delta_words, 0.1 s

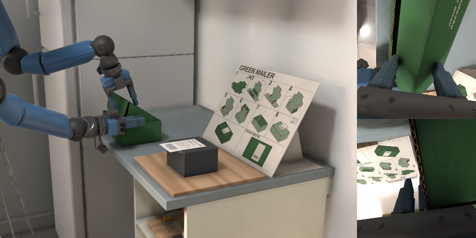R -130 420 1493, 90 -1 43, -44 -1 90, 14. L -185 383 1559, 29 95 15, 85 -32 42, 65. Base. Camera 1350, 0 27 96, 100 0 0

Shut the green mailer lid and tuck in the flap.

R down 9 near 1 tipnear 1 open 1 L right 4 down 5 away 2 tipaway 0 close 1 B500500500
